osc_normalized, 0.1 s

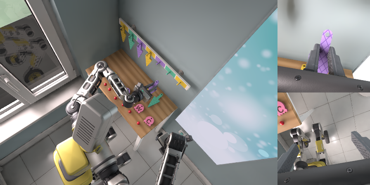R 330 -233 286, 0 0 -100, 0 -100 0, 110. L 523 111 194, 96 12 -24, 12 -99 0, 18. Base. Camera 98 -226 1178, 29 32 -90, 84 -54 8

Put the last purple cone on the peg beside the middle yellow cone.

[0.000, 0.000, 0.000, 0.000, 0.000, 0.000, -1.00, 0.004, 0.095, 0.108, 0.021, -0.165, 0.007, 1.00, 0.000, 0.000, 0.000]
